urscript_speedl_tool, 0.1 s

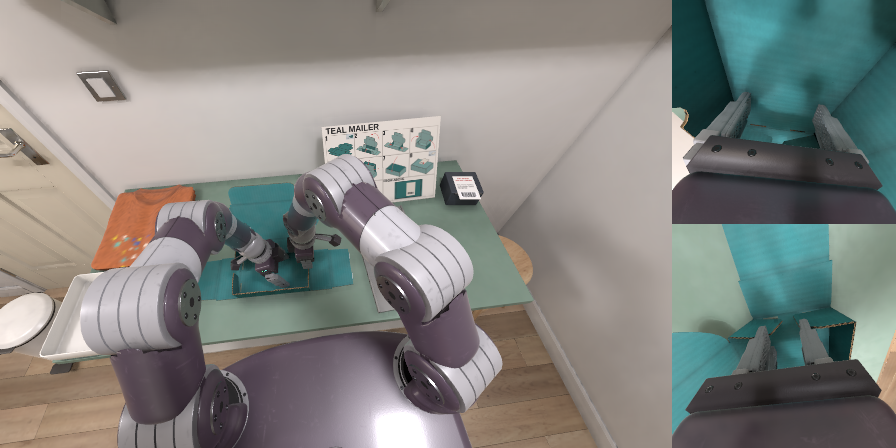R -89 761 420, -1 100 9, 10 9 -99, 43. L -168 820 407, 36 93 4, -10 0 99, 88. Base. Head -10 54. Camera 839, 0 81 58, 100 0 0

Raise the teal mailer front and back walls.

speedl(in_tool([0.009, 0.009, 0.000, 0.00, 0.00, 0.00]), a=5) # right
rq_move(196) # right
speedl(in_tool([0.001, 0.004, 0.002, 0.00, 0.00, 0.00]), a=5) # left
rq_move(16) # left
set_base([0.000, 0.000, 0.00])
set_head([0.00, 0.00])
